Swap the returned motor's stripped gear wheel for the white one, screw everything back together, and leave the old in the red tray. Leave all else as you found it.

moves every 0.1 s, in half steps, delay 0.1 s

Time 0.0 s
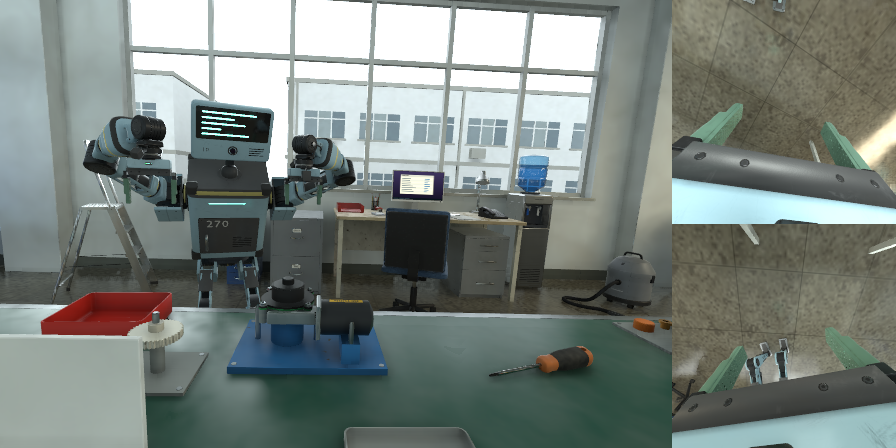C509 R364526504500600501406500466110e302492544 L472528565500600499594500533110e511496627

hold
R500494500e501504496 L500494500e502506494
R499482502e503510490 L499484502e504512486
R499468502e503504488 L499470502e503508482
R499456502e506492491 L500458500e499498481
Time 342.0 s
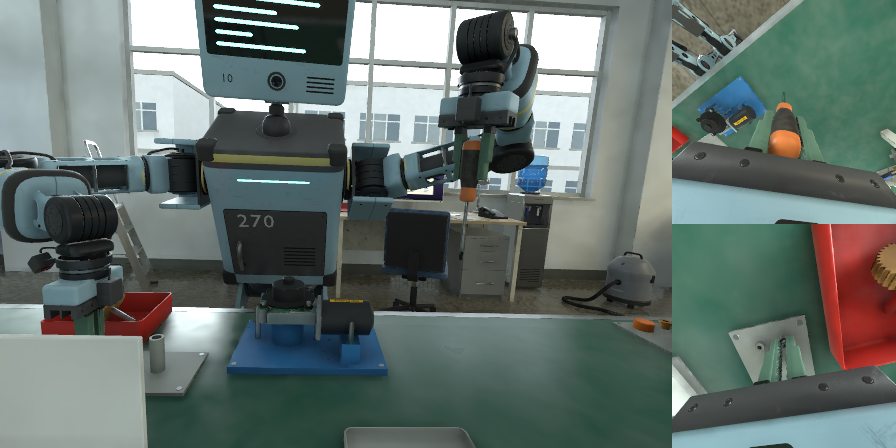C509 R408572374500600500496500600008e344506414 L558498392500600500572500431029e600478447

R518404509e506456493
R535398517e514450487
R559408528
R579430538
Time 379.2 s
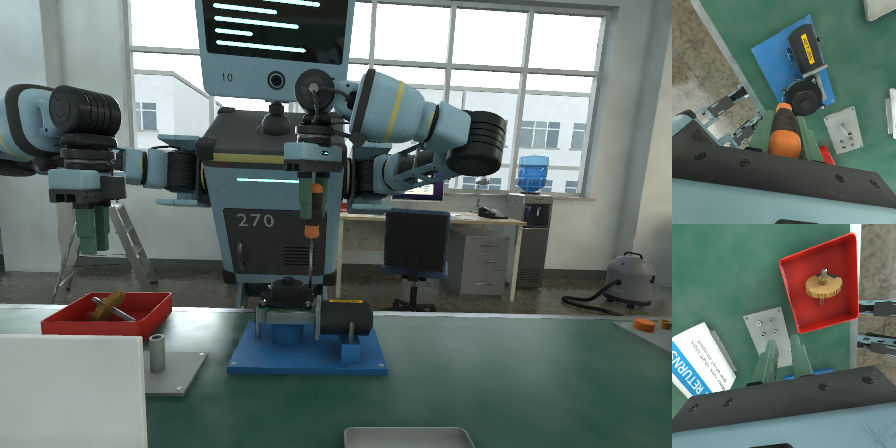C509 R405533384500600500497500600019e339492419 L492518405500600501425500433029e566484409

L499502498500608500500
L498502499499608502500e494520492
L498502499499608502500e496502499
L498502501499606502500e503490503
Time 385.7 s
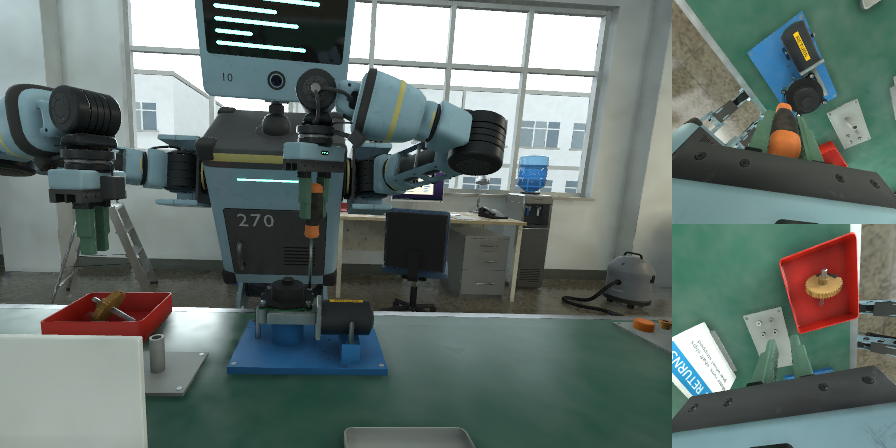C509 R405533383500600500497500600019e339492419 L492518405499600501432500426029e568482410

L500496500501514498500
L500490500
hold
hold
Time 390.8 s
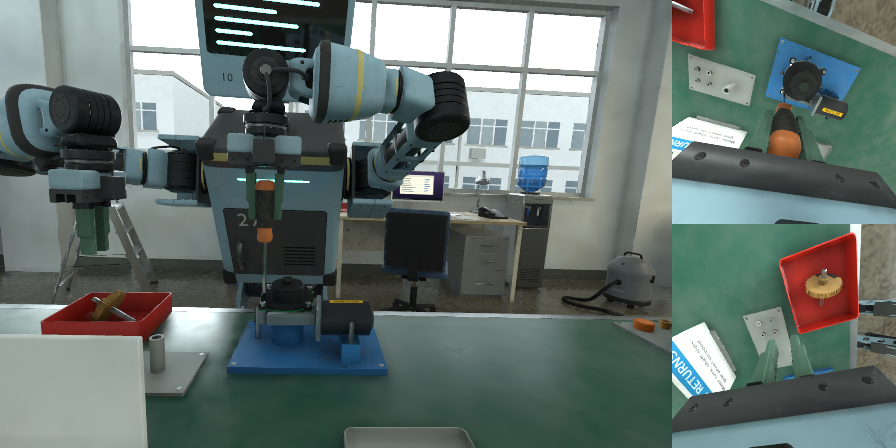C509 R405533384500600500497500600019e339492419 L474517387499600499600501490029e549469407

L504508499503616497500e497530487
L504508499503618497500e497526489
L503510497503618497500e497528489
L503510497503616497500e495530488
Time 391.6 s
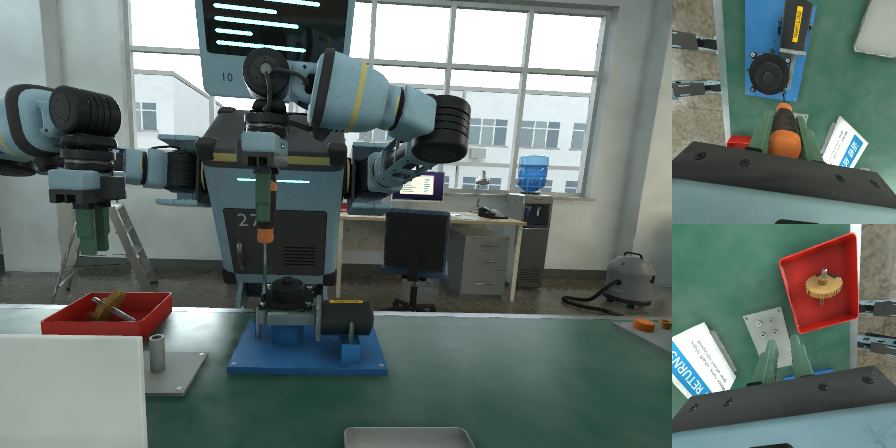C509 R405533384500600500497500600019e339492419 L474517386499600499474499403029e548478403

L499508498502616499500e490522491
L498508499504616499500e492524492
L498508499502618499500e490524491
L498508501502616499500e491520494
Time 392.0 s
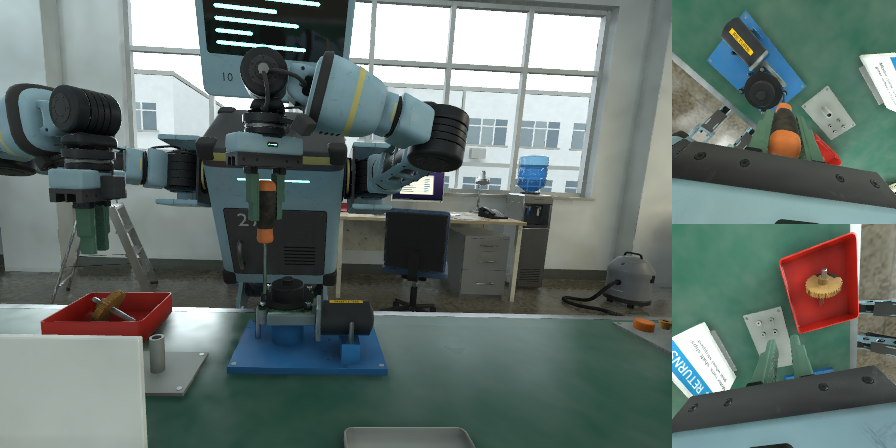C509 R406533383500600500497500600019e339492419 L474517385500600499415500448029e547481402

L498508501504616499500e495522495
L497508503504616499500e493522494
L499506504504602499500e495510497
L499500504504534499500e501492502
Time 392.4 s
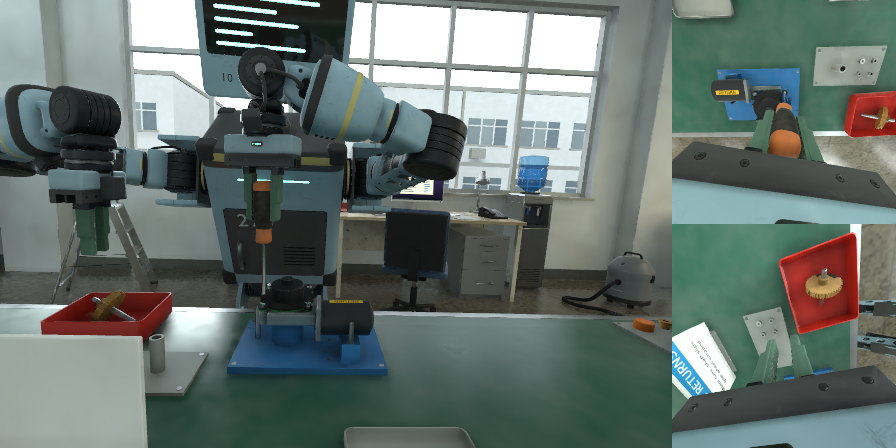C509 R405533384500600500497500600019e339492419 L473517385500600498405501531029e545485401

L501494502502458499500
L502494499500410500500e505480505
L504496499500390500500
L504498499498384499500
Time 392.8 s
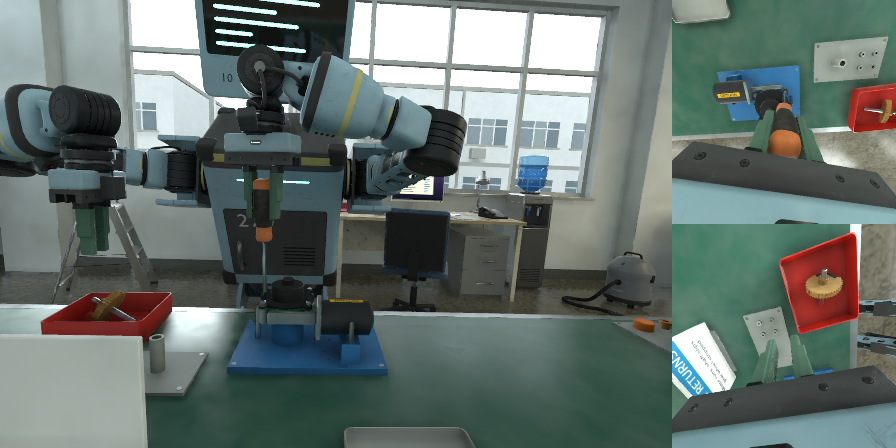C509 R405533383500600500497500600019e339492420 L473516385500600500400500506029e546481402

L504502501498384499500e508478508
L504500501500384500500
L504498501500382500500
L501498502498382499500e504478507
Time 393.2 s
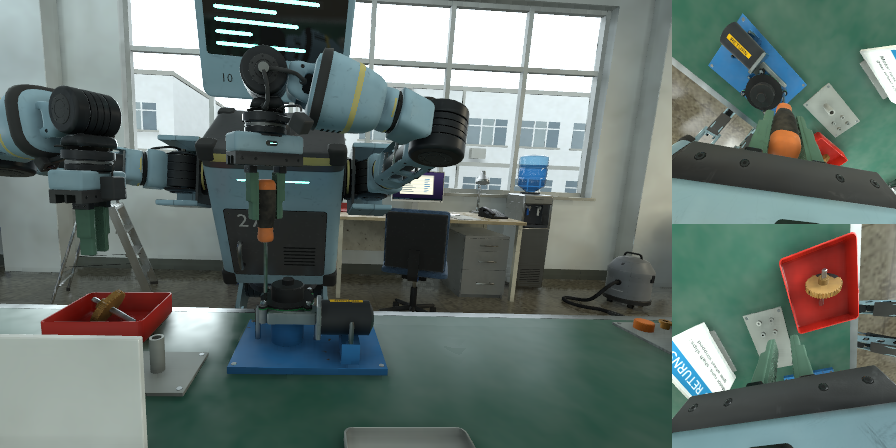C509 R405533383500600500497500600019e339492419 L474517385500600500432500427029e547477403

L501502502498382499500
L501500504498382499500e508476510
L501500504500382500500
L499498502500382500500e505474512
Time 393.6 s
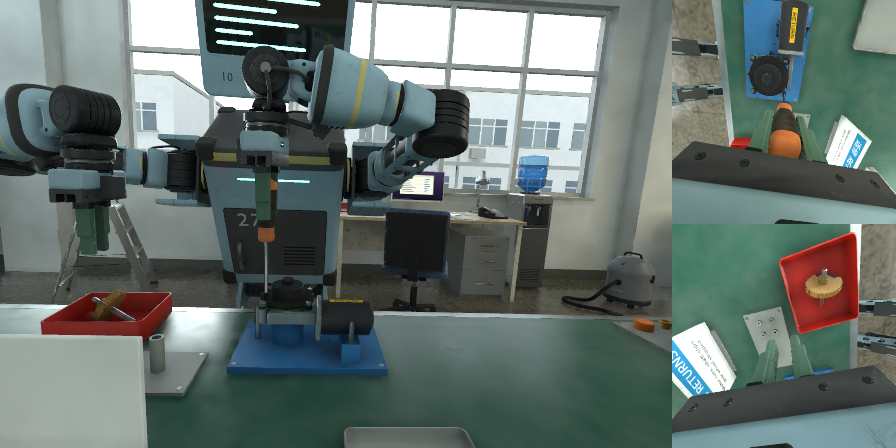C509 R406533383500600500497500600019e339492419 L474517386500600500503500400029e548474404

L499500502500382500500
L499500502498382499500e501470513
L497500503498382499500
L497498503498384501500
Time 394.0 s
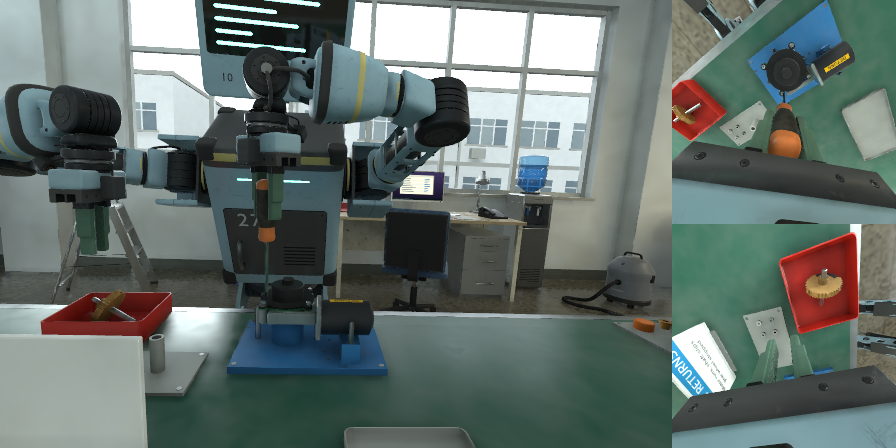C509 R406533383500600500497500600019e339492419 L474517387501600500579500439029e548468407

L498500501498384501500e496470514
L498500501500382500500
L496500501500382500500e490468516
L494500498499384502500
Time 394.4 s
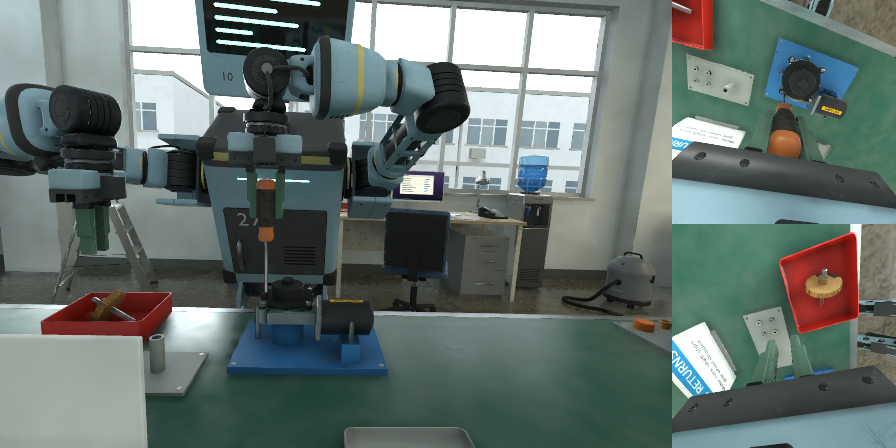C509 R406533383500600500497500600019e339492419 L474517387500600500594500533029e547460410

L496500499498390501500
L498504499498424499500e493478511
L500508500500462500500
L501508498500486500500
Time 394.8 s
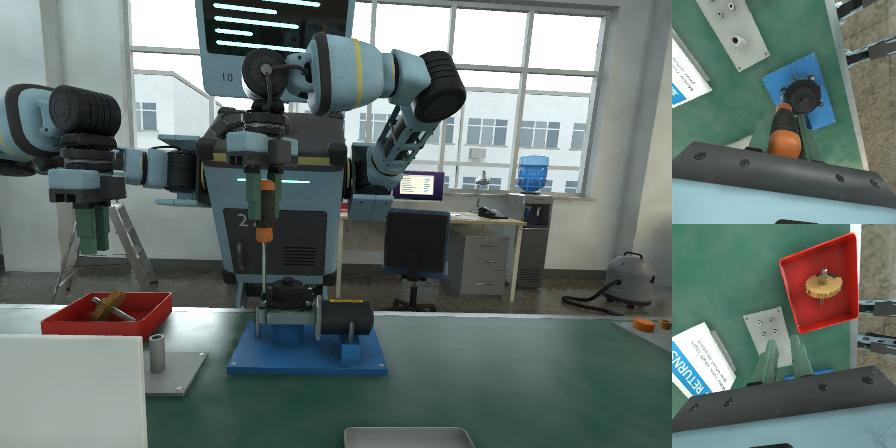C509 R405533383500600500497500600019e339492419 L473518387500600499556500583029e546456412

L502506499
L502506499501500498500
hold
L502506501501508498500
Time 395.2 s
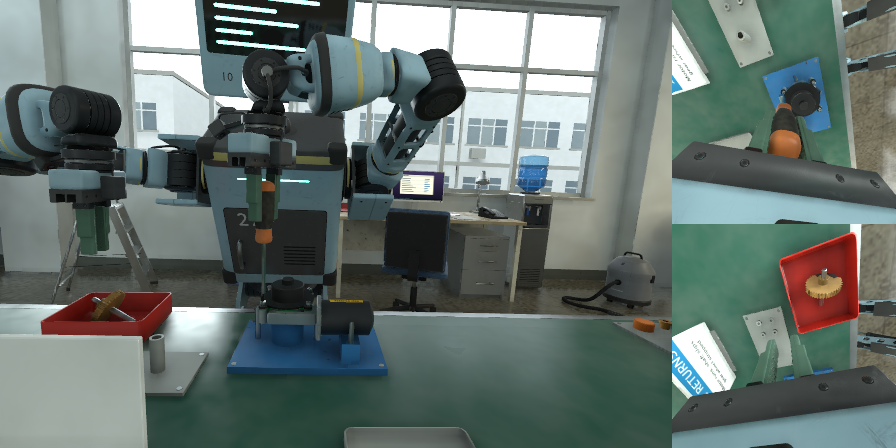C509 R405533384500600500497500600019e339492419 L473518387499600500550501587029e546456413

L502506501501550498500
L504504501501594498500e506524487
L504502501501614498500
L506504502501618498500
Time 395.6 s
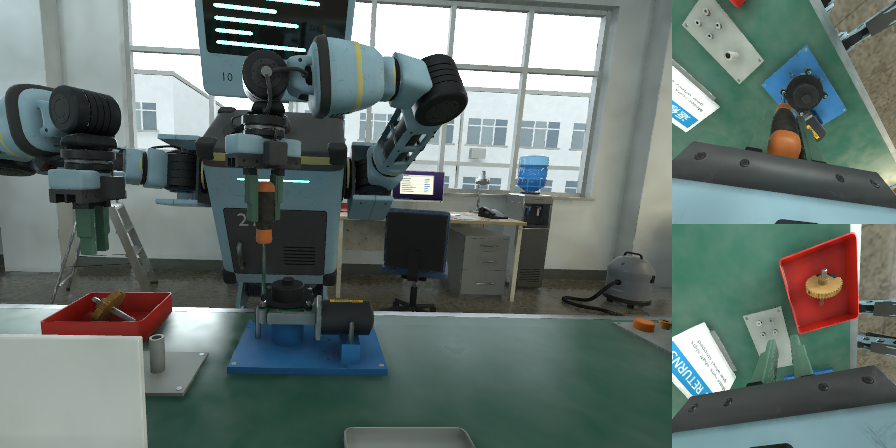C509 R405533383500600500497500600019e339492419 L473518387499600500583501555029e547458411

L506504502501618498500e506530485
L506504500501618496500
L506504500501618496500
L507504498503618497500e501528488
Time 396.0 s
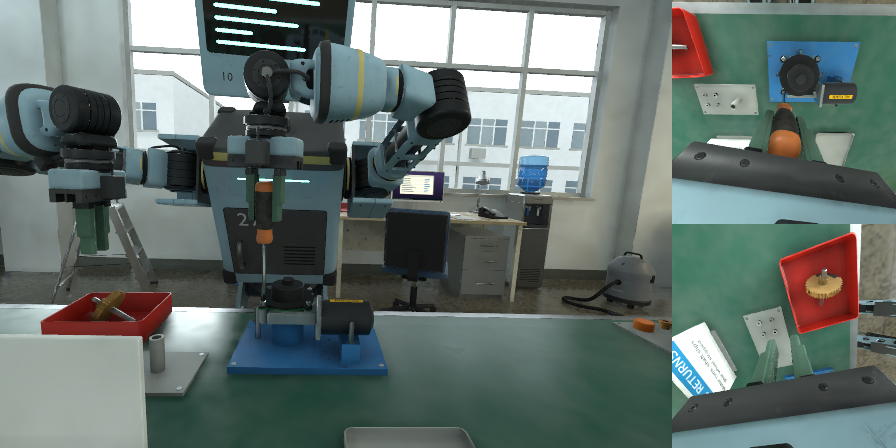C509 R405533383500600500497500600019e339492420 L473518387499600499596501471029e548465408

L507504496503618497500
L507504496501620496500
L505504497501620496500e498522491
L505504495501618496500
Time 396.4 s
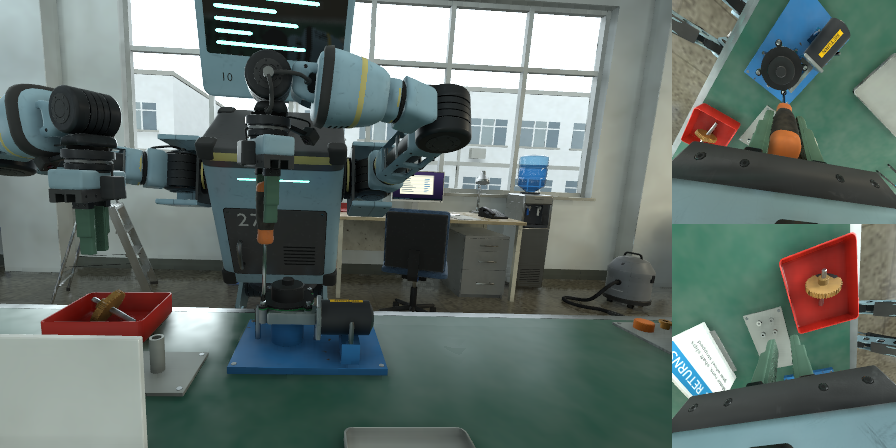C509 R405533383500600500497500600019e339492420 L474518387498600500538500407029e549472405

L503504495499618496500
L503504497499618496500e490518491
L501504496499618496500
L501504496501618496500
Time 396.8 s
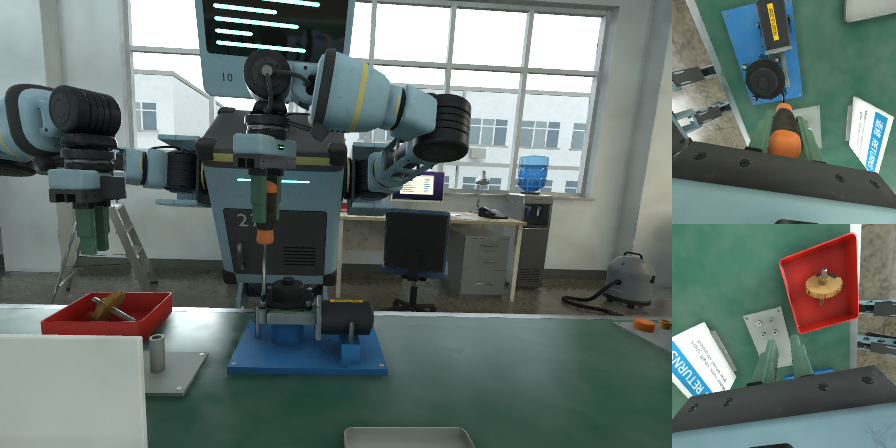C509 R405533384500600500497500600019e339492419 L474518386499600500444499417029e548478403

L501504496501618496500e490520491
L501504496501618498500
L499504498501620498500e493518494
L498504499501620498500
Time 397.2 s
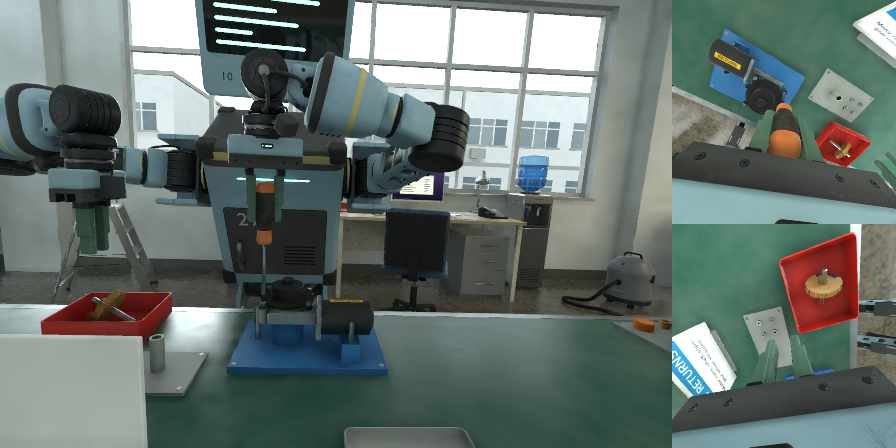C509 R405533383500600500497500600019e339492420 L473518385499600500402499480029e547481402

L498504501499620498500e493512496
L499504502501610498500
L500504500501570498500
L502504499501526498500
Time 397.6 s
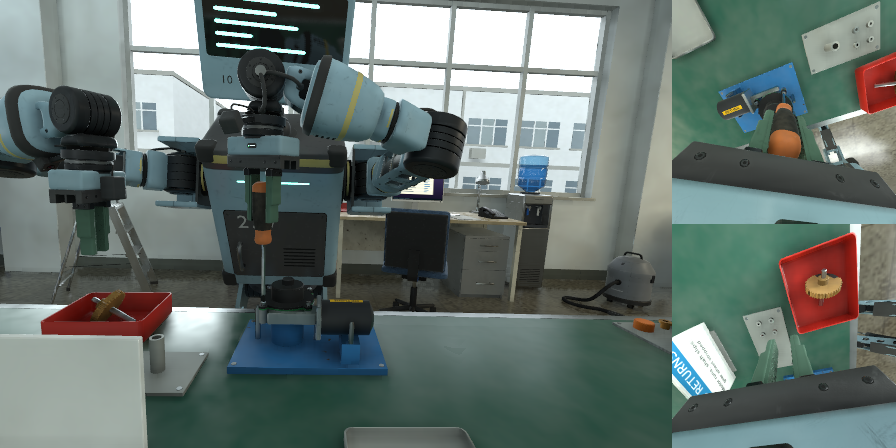C509 R405533384500600500497500600019e339493419 L473518385499600500420500560029e545485401

hold
hold
hold
L502496499499466498500e499480504
L505490497499428498500
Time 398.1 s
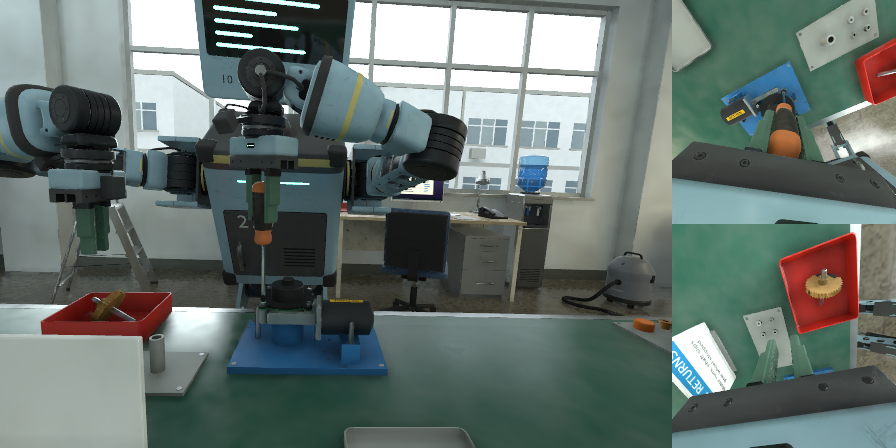C509 R405533383500600500497500600019e339492419 L473518385499600500419499559029e546484401

L505490497499402498500e506468510
L504496499500390500500e508472510
L504496499498384499500
L504498501498384499500
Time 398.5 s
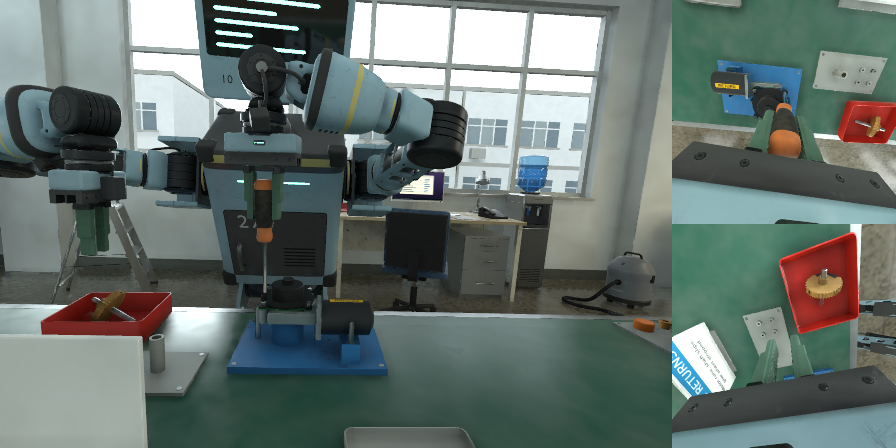C509 R405534383500600500497500600019e339493419 L474517385500600500401500488029e547478403

L503500503500382500500e506480508
L503500503500382500500
L503500503498382499500e502476509
L501500502498382499500
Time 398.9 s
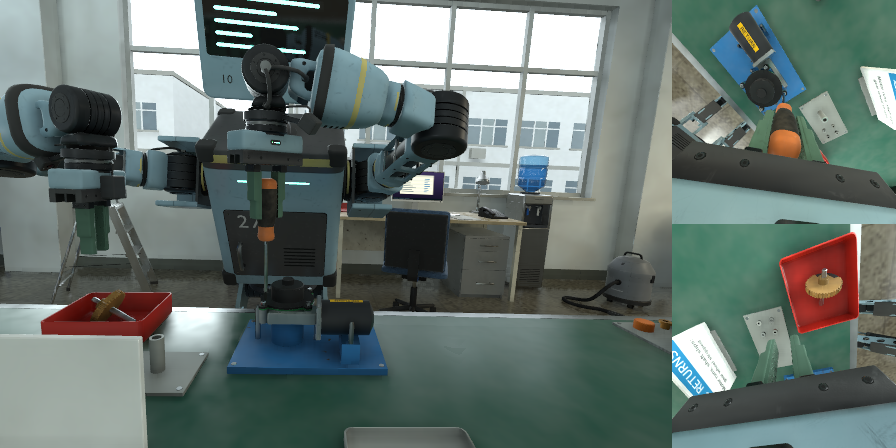C509 R406533383500600500497500600019e339493419 L474517385500600500438500422029e548475404

L501498504500382500500e503470513
L501500504500382500500
L499500504498384499500
L499500504498384499500e498470514
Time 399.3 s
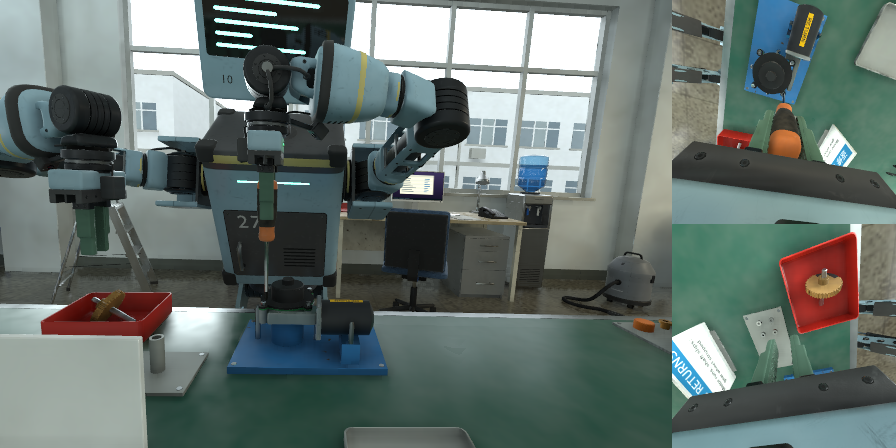C509 R405533383500600500497500600019e339493419 L475517386501600500532500405029e548468407

L497498503499382502500
L497498503499382502500e496468515
L495500503498382499500
L496500501498382499500
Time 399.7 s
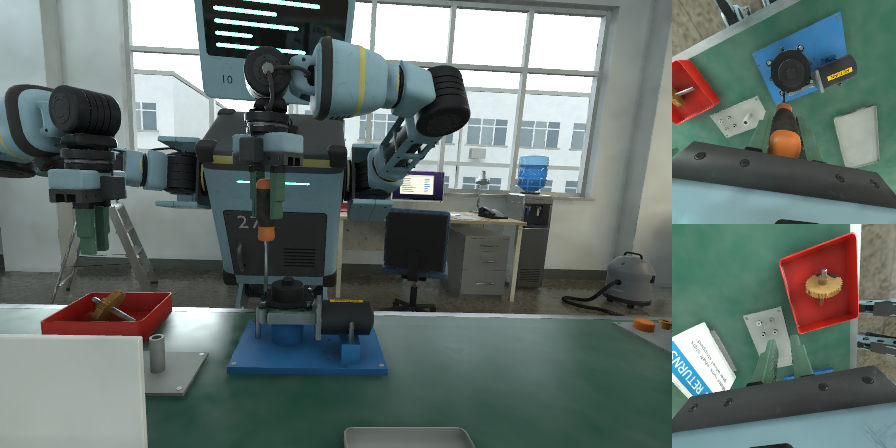C509 R406533383500600500497500600019e339493419 L474517387500600500594500465029e547461410

L496500501499384502500e491468518
L496500499499382502500
L496498499498382499500
L497500497498388499500e485468519
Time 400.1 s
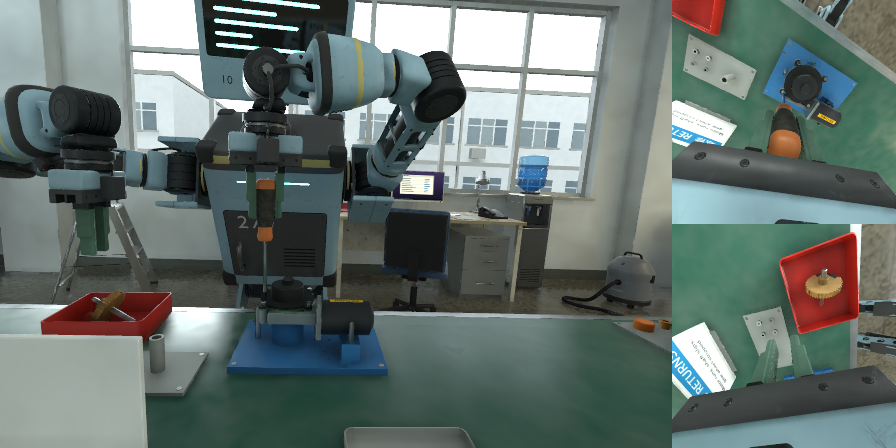C509 R406533383500600500497500600019e339493419 L473517387500600500592500540029e546456413

L499506498499424502500
L498510499499464502500e498500499
L500508500500486500500e502506494
hold
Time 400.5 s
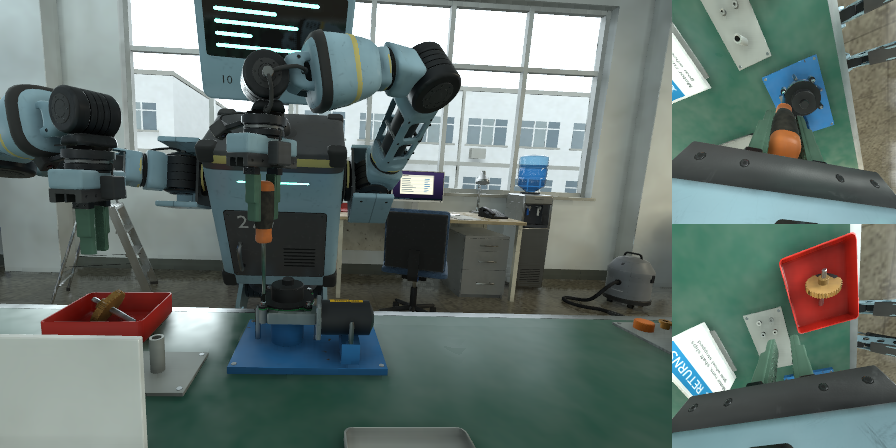C509 R406533384500600500497500600019e339493419 L473519387500600500553500585029e544452415

hold
hold
hold
L502502501501550498500e512536478
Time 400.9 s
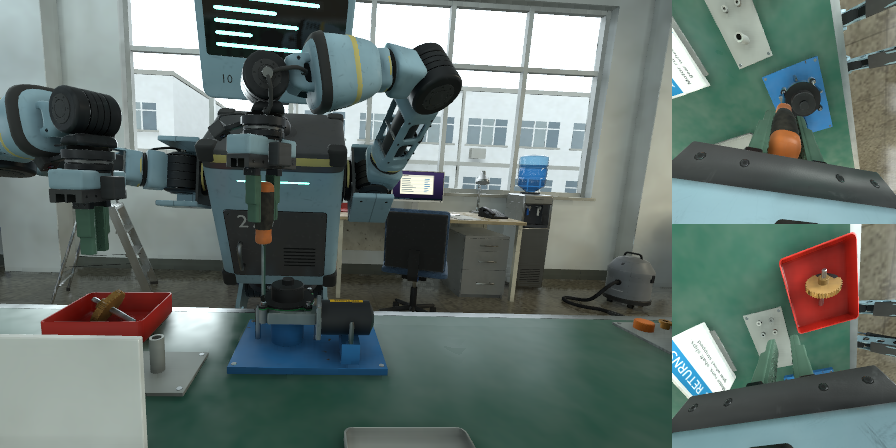C509 R405533384500600500497500600019e339493419 L473519387500600500552500585029e544452415

L503502503501598498500
L506502502501614498500
L508502502502614499500e510532484
L506502500501616498500e507528487
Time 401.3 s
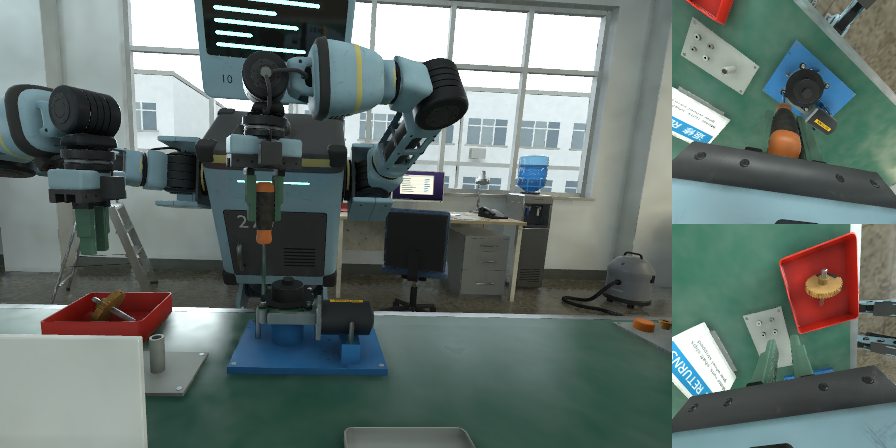C509 R405533383500600500497500600019e339493419 L473518387499600499594501534029e547460411

L506502500501616496500
L507502498501616496500e502528486
L507502498501614496500
L507502498501608496500e500518492
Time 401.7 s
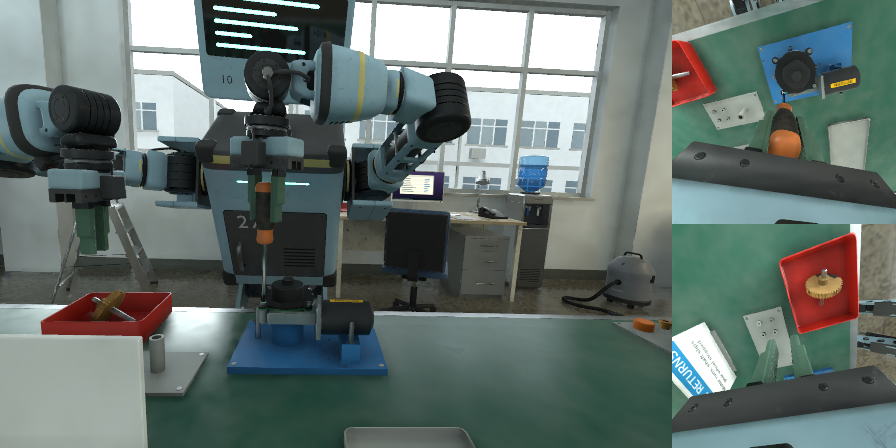C509 R405533383500600500497500600019e339493419 L474518387499600499581501441029e549468407

L507502498501604496500e497510495
L505502495501606496500
L503502495501610496500e492518490
L503502495499614496500
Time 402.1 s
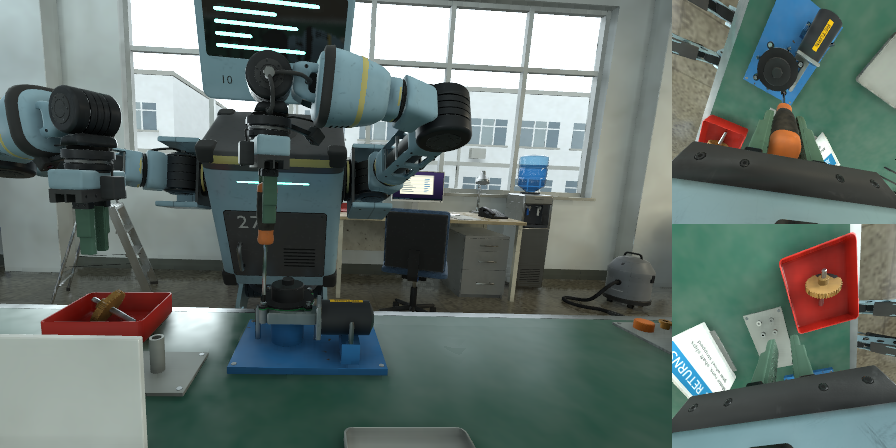C509 R405533383500600500497500600019e339493419 L474518386498600500513501401029e549472405

L503502497499616496500
L501502496499616496500e494518492
L499502496499616496500
L499502496501614498500
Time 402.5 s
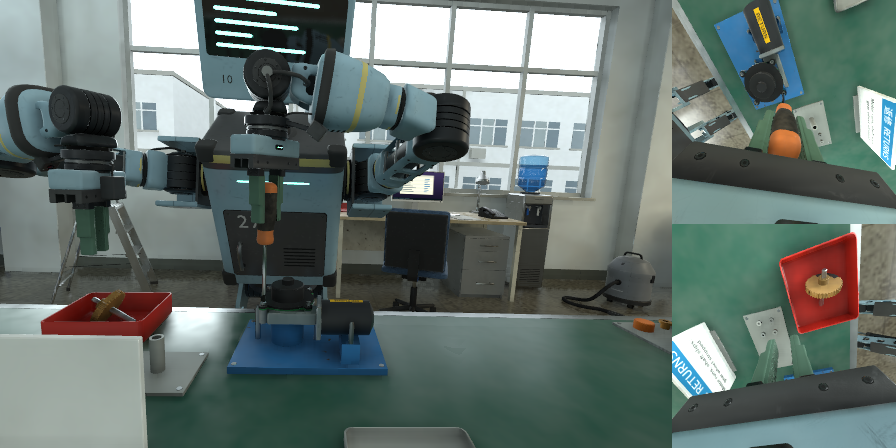C509 R405533383500600500497500600019e339493419 L474518385499600500432499426029e548477403

L499502498501614498500e490520491
L498502499501616498500
L498502499501616498500e489516493
L498502501501616498500
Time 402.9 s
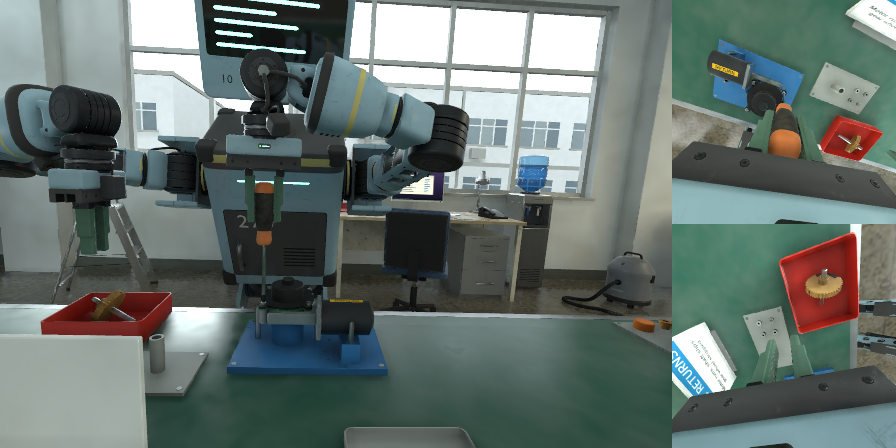C509 R405533383500600500497500600019e339493419 L473518385499600500400499504029e547482402

L499502502501612498500e493510496
L499498502501556498500e491510496
L502490501501476496500
L504488499499420496500
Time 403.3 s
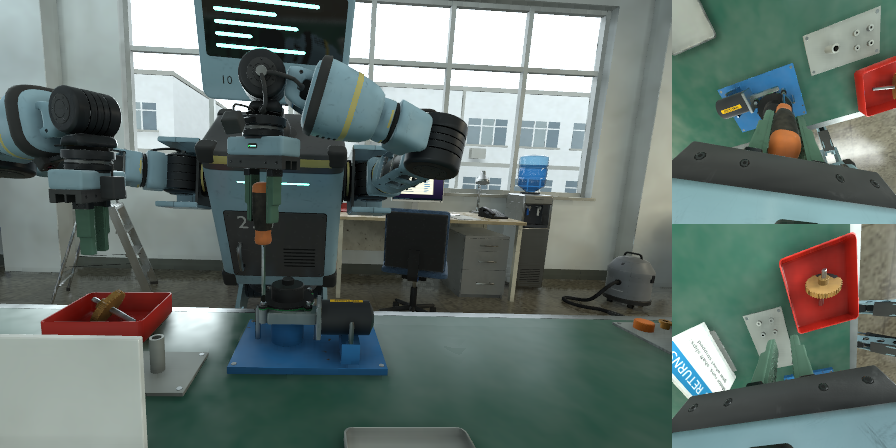C509 R405533383500600500497500600019e339493419 L473517385500600500408500540029e545484401

L504494499499392498500
L504498501498384499500e507482506
L504500501498382499500
L504500501498382501500e512478509
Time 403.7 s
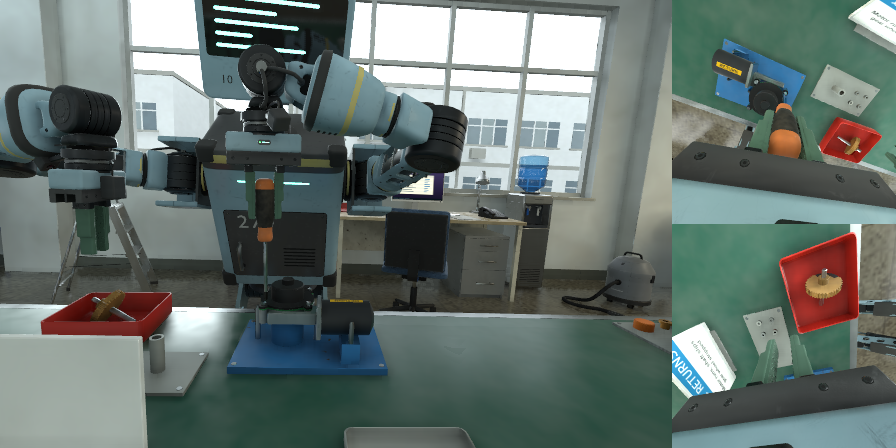C509 R406533383500600500497500600019e339493419 L474517385501600500405501469029e546481402

L504500501499382502500
L503498503500382500500
L503500505498382499500e504474509
L501500504498382499500
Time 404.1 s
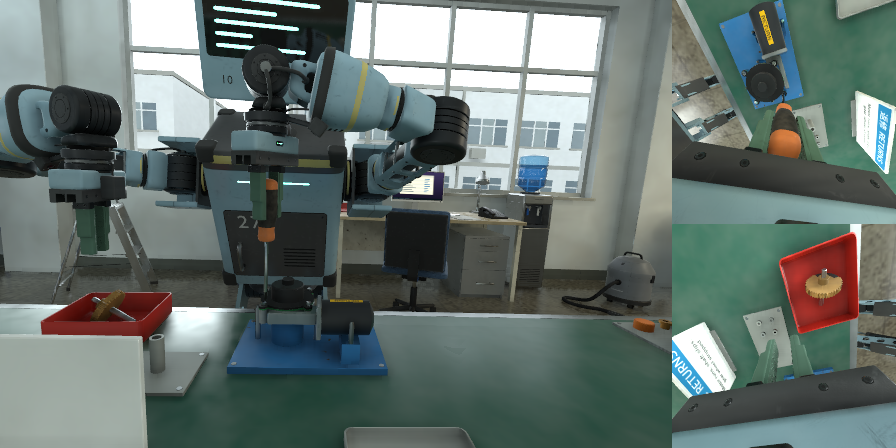C509 R406533383500600500497500600019e339493419 L475517386500600500475500403029e548476404

L501500504500384500500
L499500504500382500500e501474511
L499500504498382499500
L497498503498382499500e501470513
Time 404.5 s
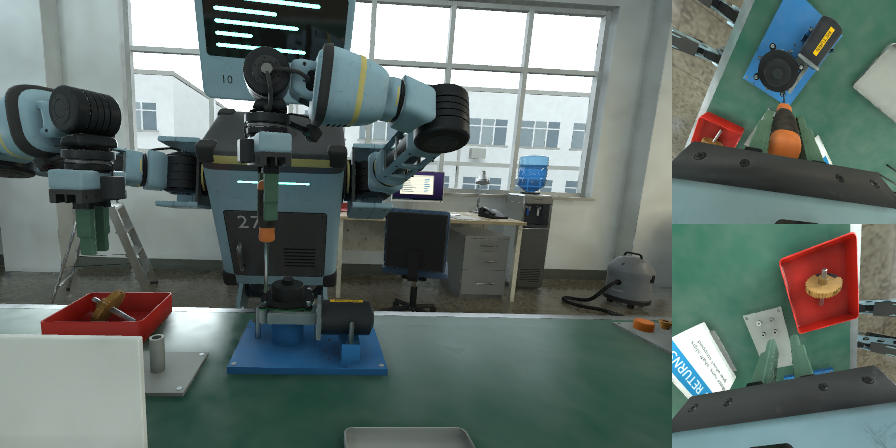C509 R406533383500600500497500600019e339493419 L475517387501600500559499419029e548470406

L497500503499382502500
L495500503499382502500e496470514
L496500501500382500500
L496498501498382499500
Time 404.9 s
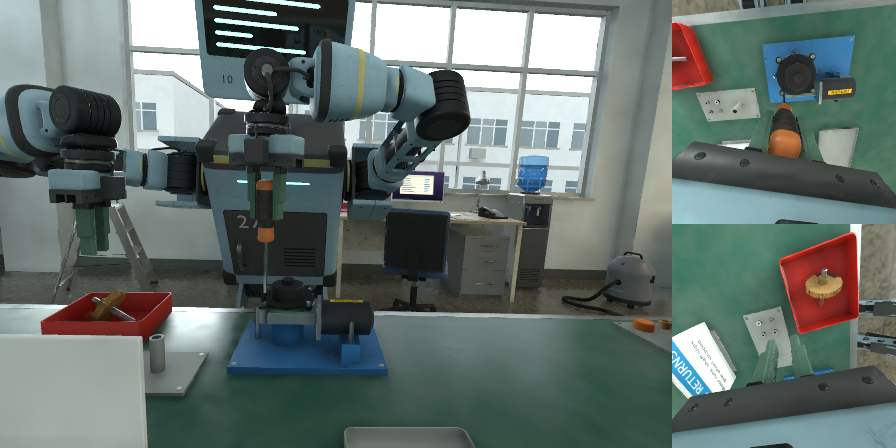C509 R406534383500600500497500600019e339493419 L474517387500600500599500483029e548466408

L496498501498382499500e492466516
L496500499499382502500
L497500497499384502500
L499504498500412500500
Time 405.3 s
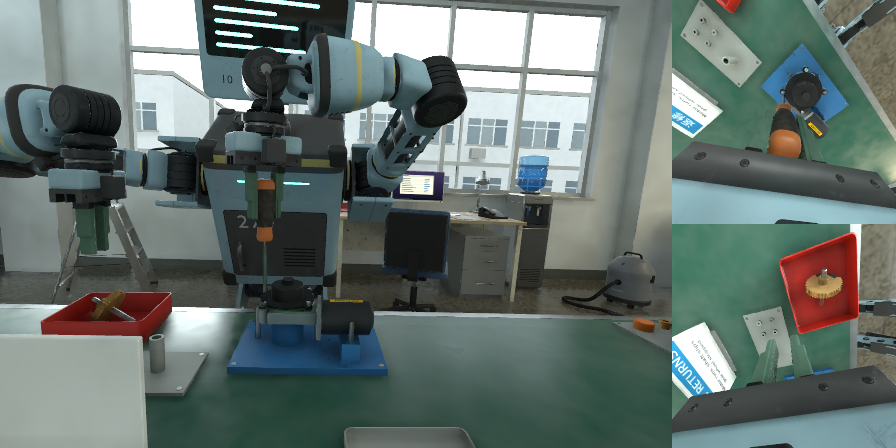C509 R405533383500600500497500600019e339493419 L473517387500600500575500566029e546459411

L499508498498452499500
L500508500498482499500
L500508500500496500500
hold
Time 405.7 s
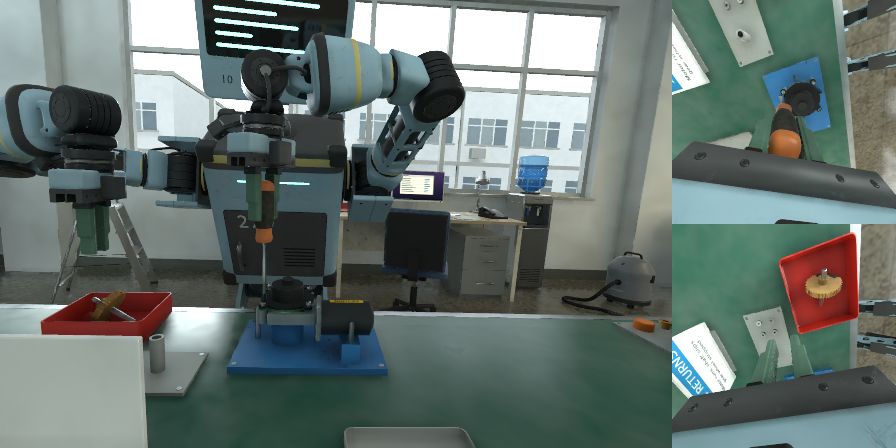C509 R405533384500600500497500600019e339493419 L473518387500600499549501587029e545457413

hold
hold
hold
L500500500
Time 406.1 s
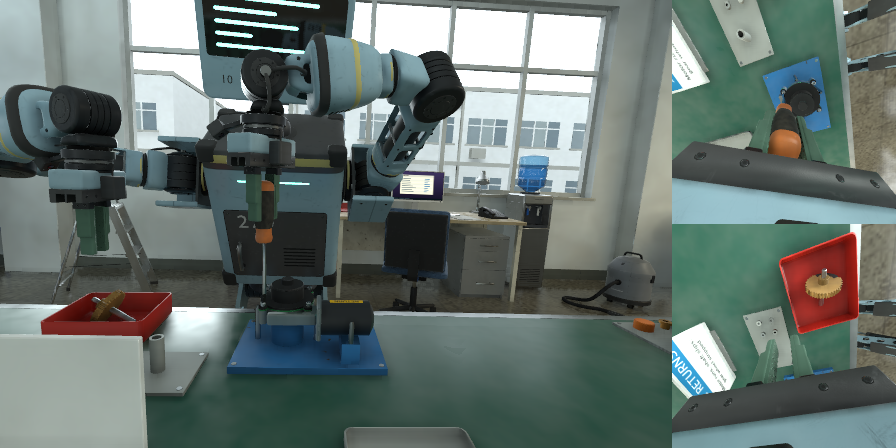C509 R405533384500600500497500600019e339493419 L473518387500600499549501587029e545457413

L500494500
hold
hold
L502498501500500500500
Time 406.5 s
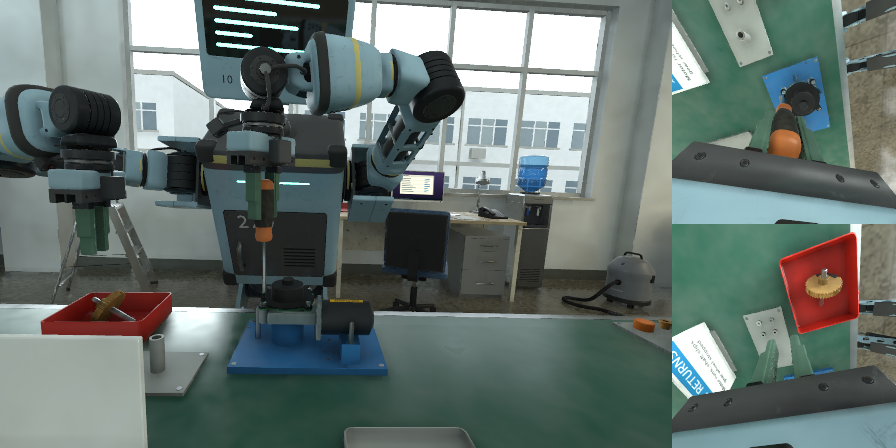C509 R405533383500600500497500600019e339493419 L473517387500600500549500587029e545457413

hold
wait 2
L499500498
hold
hold
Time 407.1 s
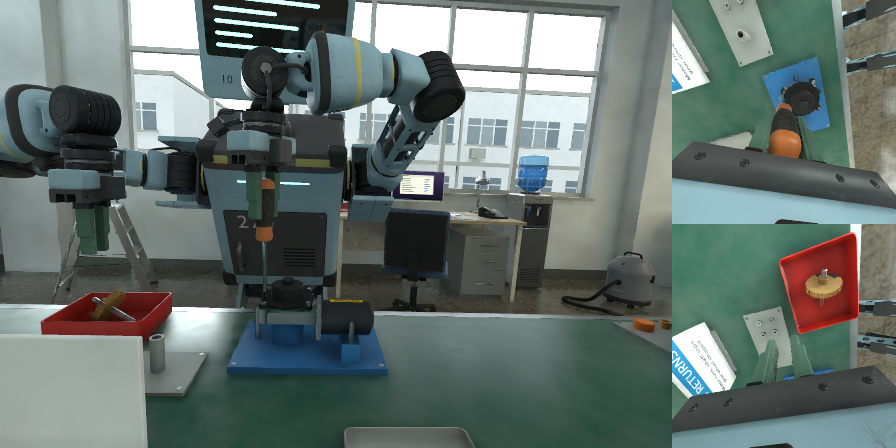C509 R406533383500600500497500600019e339493419 L473517387500600500549500587029e545457413

hold
L500502500
L500506500
L500510500
L500512500
